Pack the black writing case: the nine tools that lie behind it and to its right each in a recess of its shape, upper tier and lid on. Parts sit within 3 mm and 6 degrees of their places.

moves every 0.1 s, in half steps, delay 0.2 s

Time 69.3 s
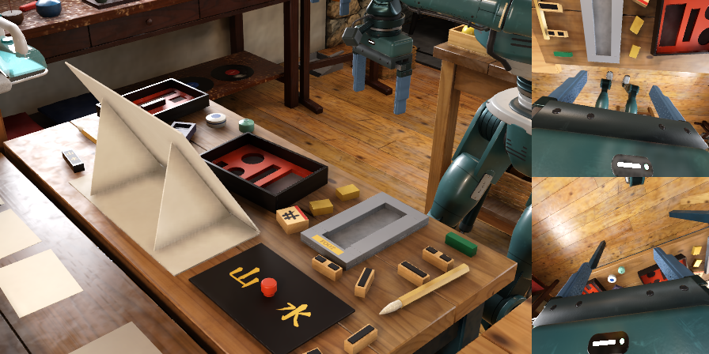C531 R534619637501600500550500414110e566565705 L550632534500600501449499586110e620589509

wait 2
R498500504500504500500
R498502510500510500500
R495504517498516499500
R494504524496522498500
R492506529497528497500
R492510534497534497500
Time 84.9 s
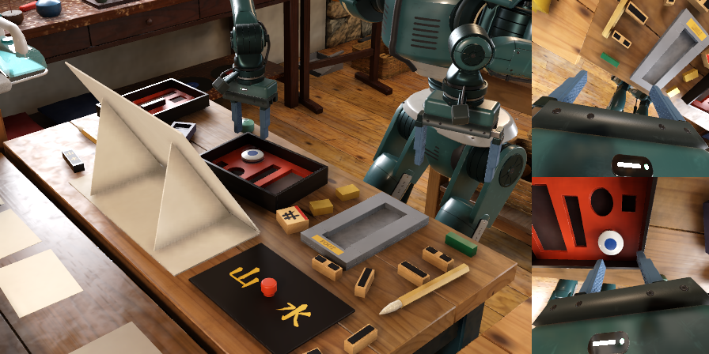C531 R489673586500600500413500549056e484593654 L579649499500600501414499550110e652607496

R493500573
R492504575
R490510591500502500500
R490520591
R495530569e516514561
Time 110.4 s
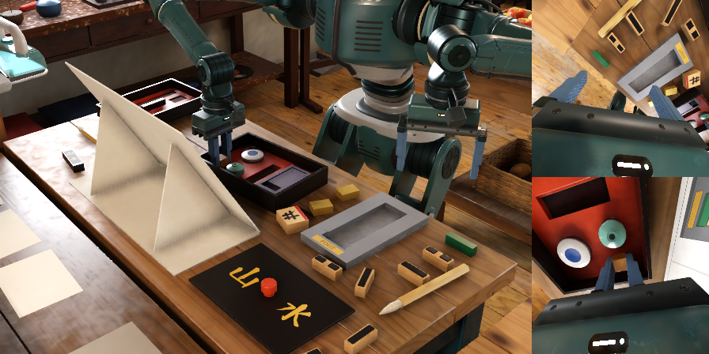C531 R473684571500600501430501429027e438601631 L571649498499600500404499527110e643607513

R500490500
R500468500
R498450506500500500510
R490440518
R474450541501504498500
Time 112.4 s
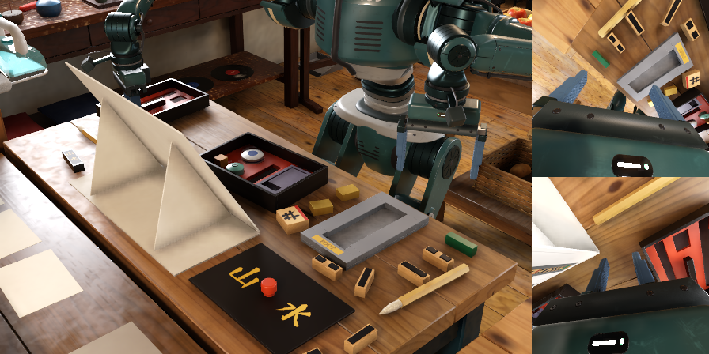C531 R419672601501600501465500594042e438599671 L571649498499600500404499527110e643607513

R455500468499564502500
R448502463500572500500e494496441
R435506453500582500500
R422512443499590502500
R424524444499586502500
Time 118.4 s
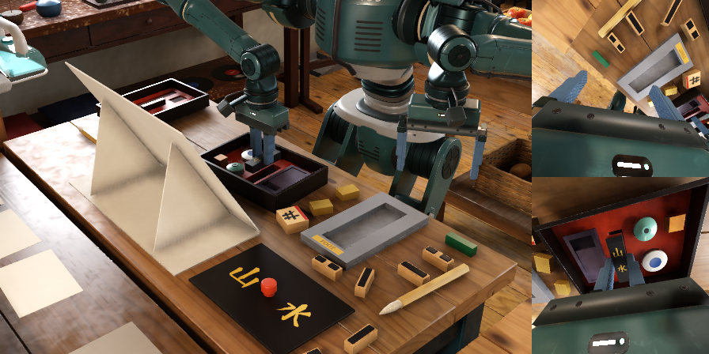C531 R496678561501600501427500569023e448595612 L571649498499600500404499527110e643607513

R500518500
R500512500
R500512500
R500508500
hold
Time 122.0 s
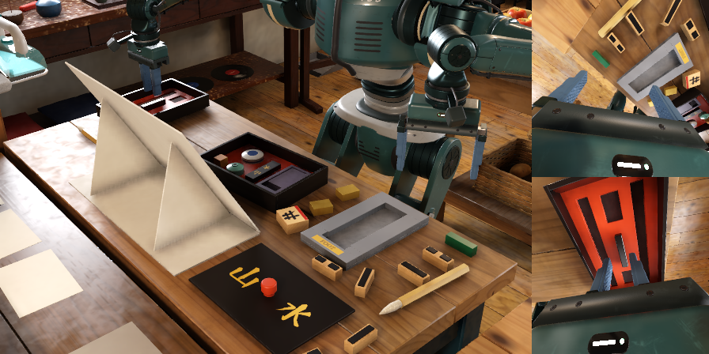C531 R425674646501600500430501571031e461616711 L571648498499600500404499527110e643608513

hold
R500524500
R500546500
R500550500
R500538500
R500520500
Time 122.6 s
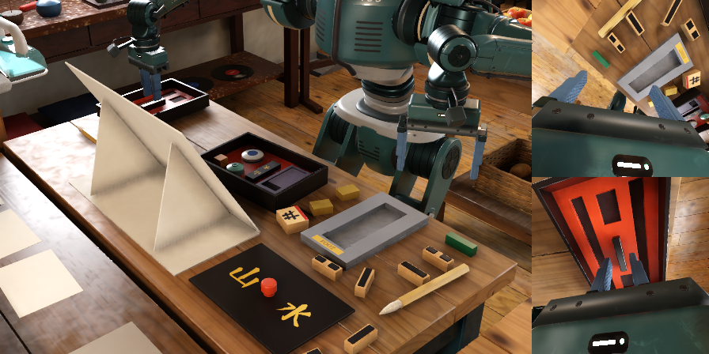C531 R424679646501600500430500571031e461616711 L571649498499600500404499527110e643608513

hold
hold
R500500500500500500469
hold
hold
hold
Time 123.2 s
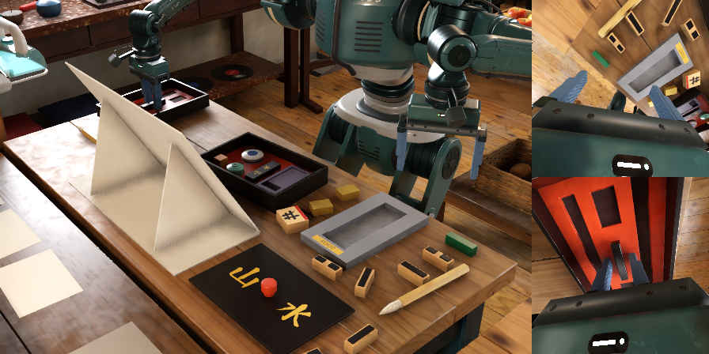C531 R424684646501600500430500571031e460615710 L571649498499600500404499527110e643608513

hold
hold
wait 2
R500482500
R503460497500496500500
R516436478500486500500
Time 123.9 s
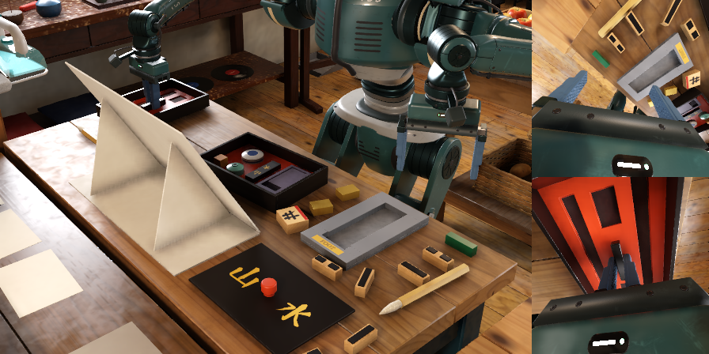C531 R424684646501600500430500571013e460615710 L571649498499600500404499527110e643608513

R532426459500476500500
R551438437500468500500
R564458421500460500500
R572478411500454500500
R576488408500452500500
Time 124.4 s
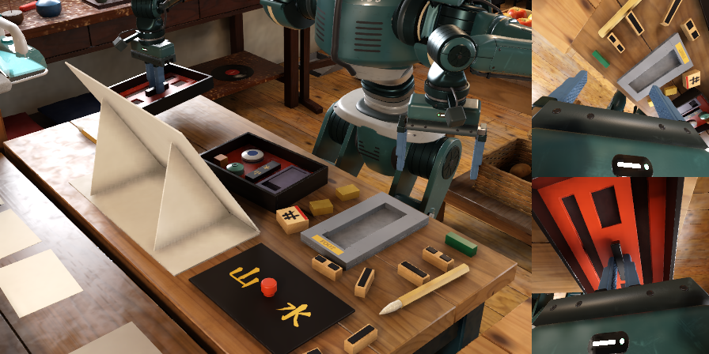C531 R431670638501600500420500560013e458613708 L571648498499600500404499527110e643608513

R575496410500450500500e446456423
R573498409498446499500e448452408
R573498409498444499500e452452397
R576500408498444499500e458460384
R574500407500444500500e464460379
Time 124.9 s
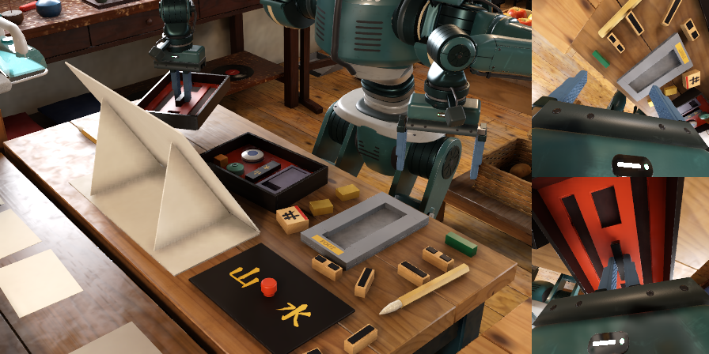C531 R452667613500600501401500514013e442601684 L571648498500600500404499527110e643607513

R574498407500444500500e475468368
R574498407499446497500e488474369
R574498407499448497500
R573500409498450499500
R574502407498454499500
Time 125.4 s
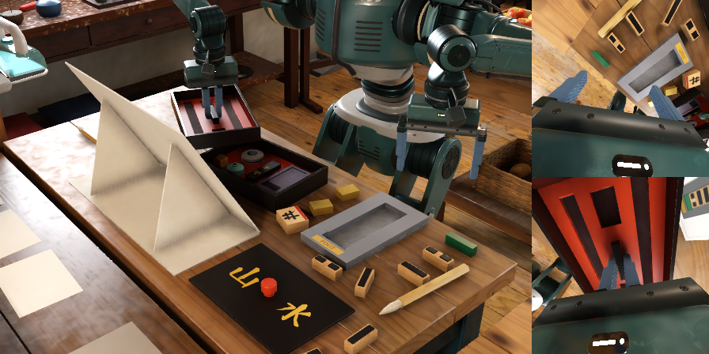C531 R472667590501600501407501464013e437593649 L571649498500600500404499527110e643608513

R574504407498458499500
R570508410500464500500e536502385
R556516428500472500500e534506408
R540522447498482499500e526512437
R518516473
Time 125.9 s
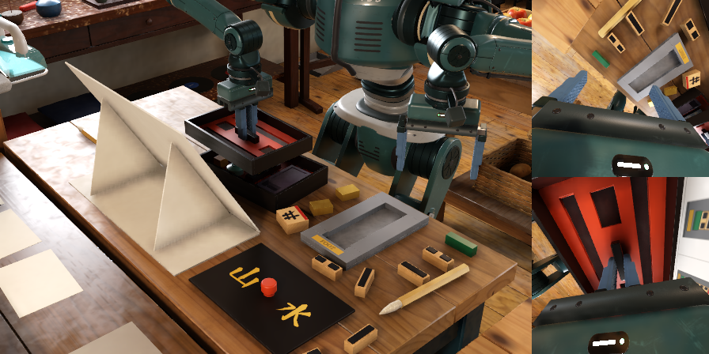C531 R489668569500600502425501434013e442593624 L571648498500600500404499527110e643608513

hold
R499498497
R500498500
R500500500
R500508500
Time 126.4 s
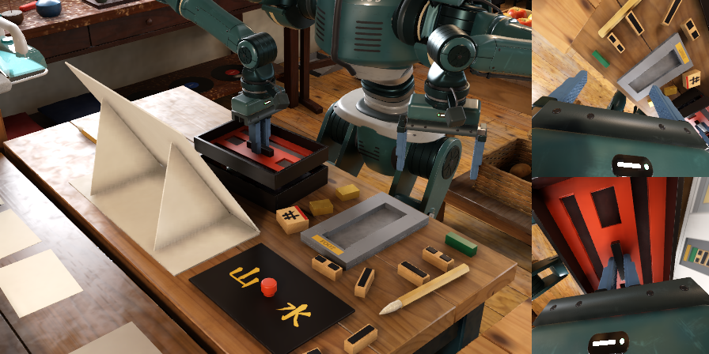C531 R495672562501600501430501428013e446595615 L571649498499600500404499527110e643608513

R500516500
R500516500
R500512500
R500506500
R500504500499500502500
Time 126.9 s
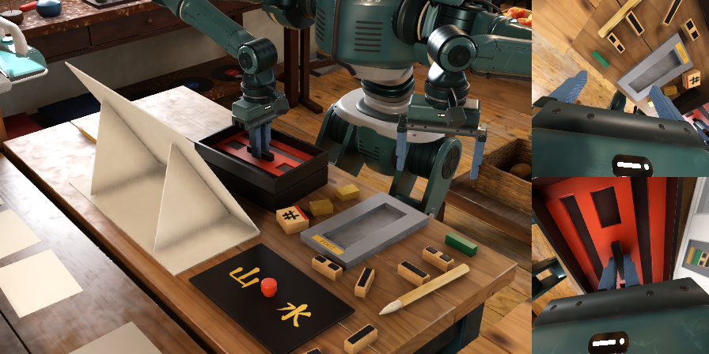C531 R495675562501600501431501428013e446596615 L571649498499600500404499527110e643608513

R500500500
hold
R500502500500500500510
hold
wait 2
R500496500
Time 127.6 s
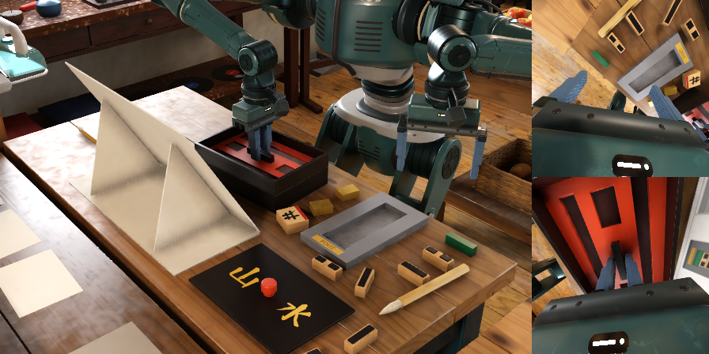C531 R495675562500600501431501428023e446597614 L571649498499600500404499527110e643608513

R500480500
R497464501500500500513
R490456504
R476456511
R446466525
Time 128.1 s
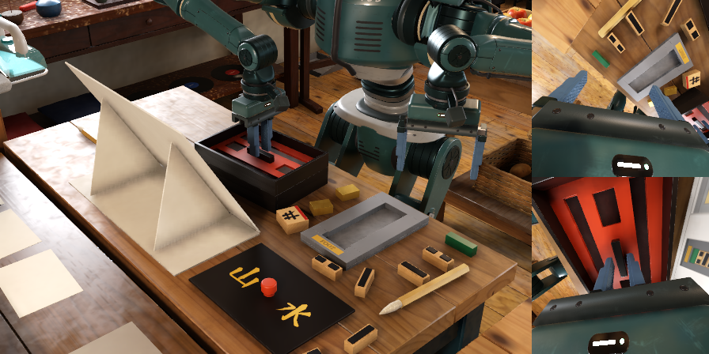C531 R494672562500600501431501428025e446595615 L571649498499600500404499527110e643608513

R414478540500502500500
R392488550e466498601
R382494554500504500500e473500606
R381498556
R379498555502504501500
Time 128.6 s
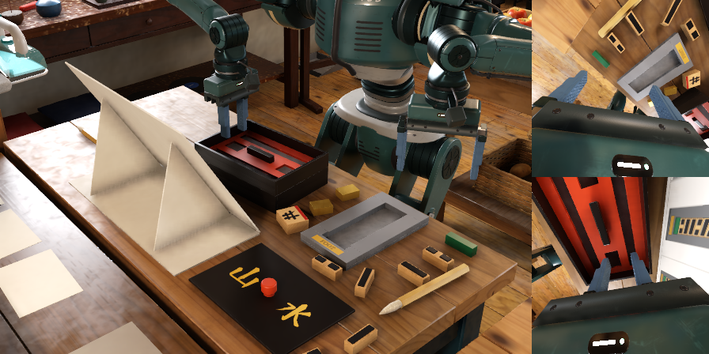C531 R478664569501600500430501429036e440592632 L571648498499600500404499527110e643608513

R379500555502506501500
R381500556
R381500556500504500500
R382500554500506500500e504510556
R380500553e505506544
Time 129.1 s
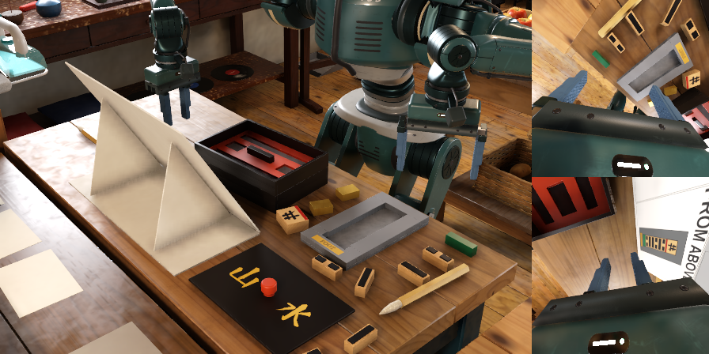C531 R446664583501600500427501431036e436596657 L571649498499600500404499527110e643608513

R380502553501504503500e505508535
R381510556501504503500e503510523
R383522555501504503500
R393542548499504502500
R409562540500504500500
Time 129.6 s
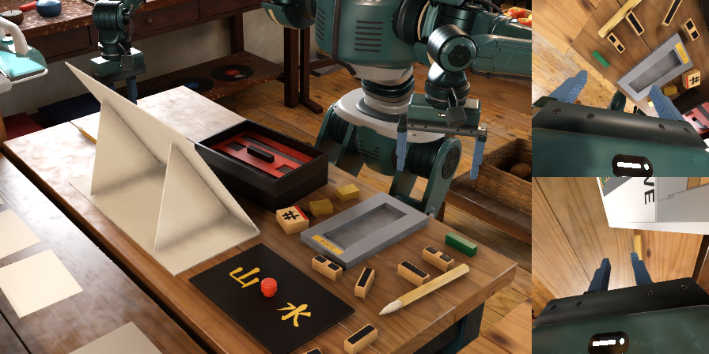C531 R411665599501600500424501435036e437600669 L571649498499600500404499527110e643608513

R442570525
R472562510
R493538501
hold
hold
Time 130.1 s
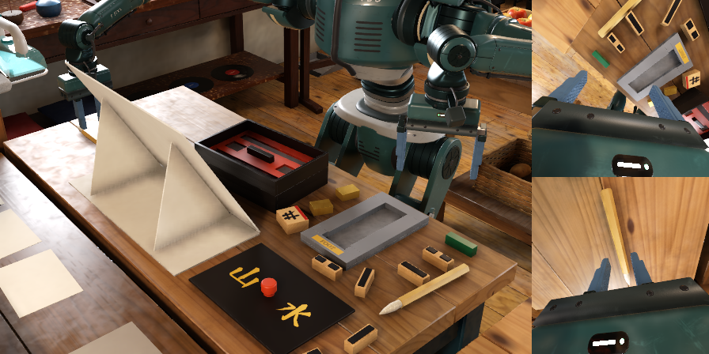C531 R394679607501600501423501436036e436605666 L571648498499600500404499527110e643608513

hold
hold
hold
R501500498
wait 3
R502516501
R502532501
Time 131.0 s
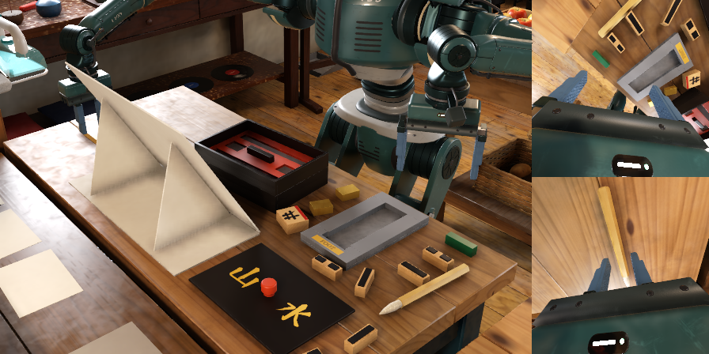C531 R394680606500600500423501436036e436606666 L571649498499600500404499527110e643608513

R499538502
R499530502
R500516500
hold
R500500500
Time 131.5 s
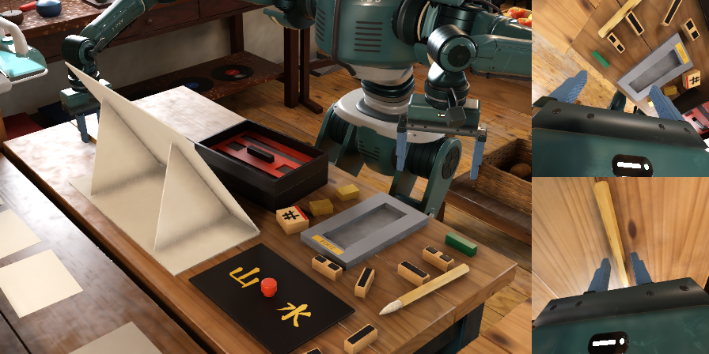C531 R395687607500600501423501436036e436608665 L571649498499600500404499527110e643608513

R499500502500500500463
hold
R500500500
hold
hold
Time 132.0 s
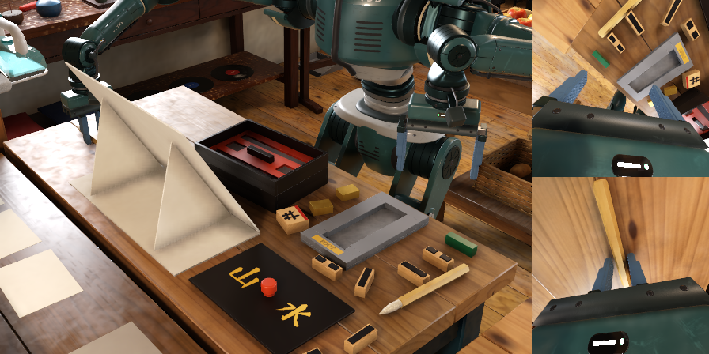C531 R395688607500600501423501436018e436609665 L571649498499600500404499527110e643608513

hold
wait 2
R500478500
R503454499
R510420496
R526398494500498500500e508460523
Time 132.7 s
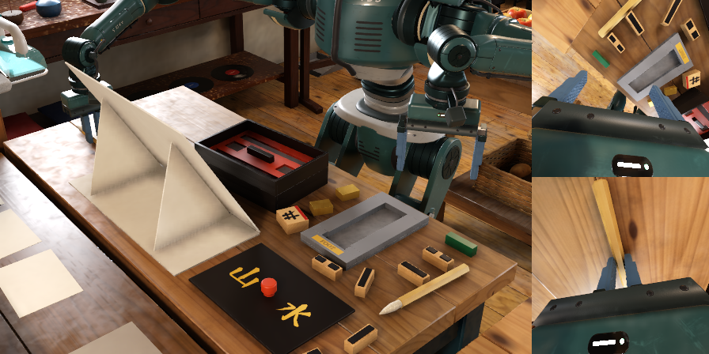C531 R395686607500600501423501436016e436608665 L571649498499600500404499527110e643608513

R557394487e510458528
R585410484500496500500
R602440480
R604468479501496498500
R591488480
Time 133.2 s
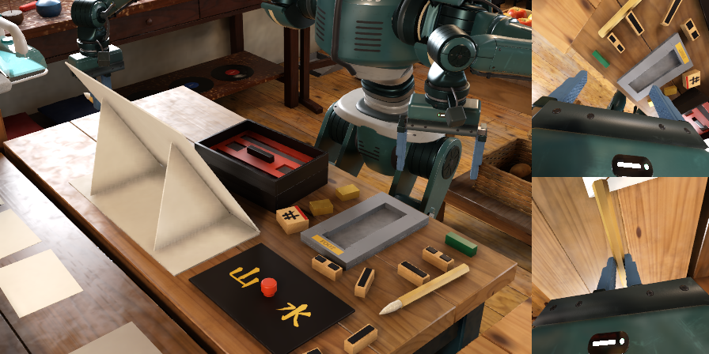C531 R406663604500600500424500435016e438600672 L571648498499600500404499527110e643607513

R578498481501498498500
R587502474501498498500
R607502463501496498500e495484472
R619500448500496500500e492476451
R620500438500496500500e490476431
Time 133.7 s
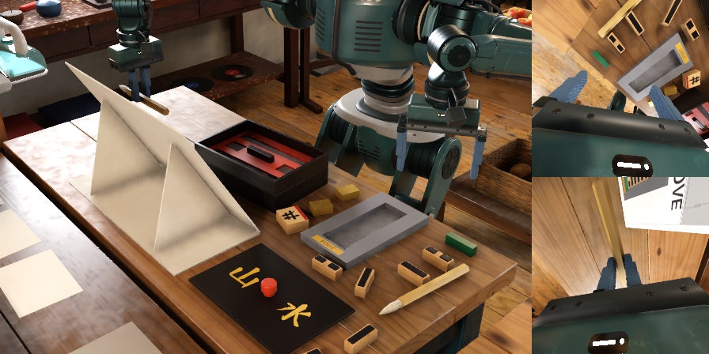C531 R430658599500600500426500433016e438598673 L571648498500600500404499527110e643607513

R614502426501496498500e491478407
R605500421499496497500e497478394
R586500426e504480404
R567500435498498499500
R556502439500496500500
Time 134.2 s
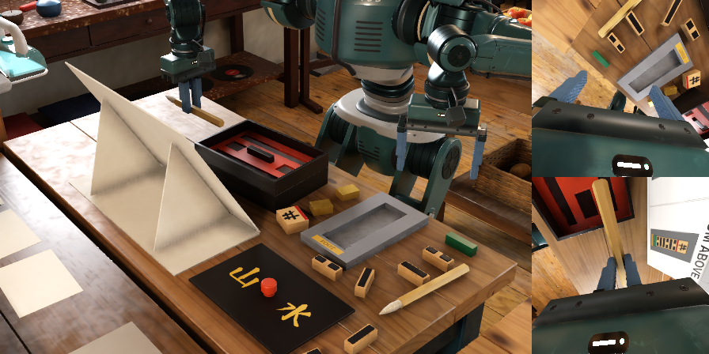C531 R460658583500600501428501431016e437592653 L571648498499600500404499527110e643607513

R558504434
R568512420498498499500
R574522412498498499500
R560536430
R538542455
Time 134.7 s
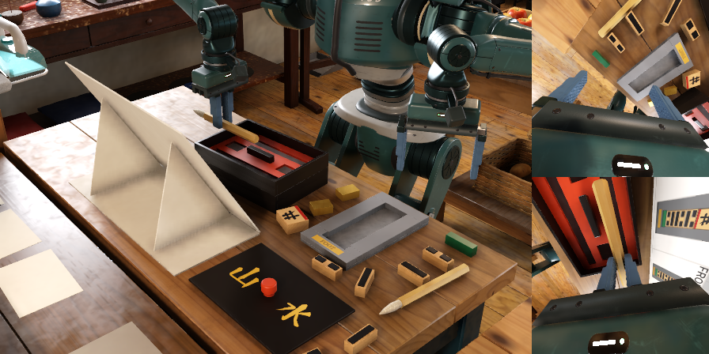C531 R477660565500600501429501429016e441590629 L571648498499600500404499527110e643608513

R517530481
R505510493
hold
R500498500500498500500
hold
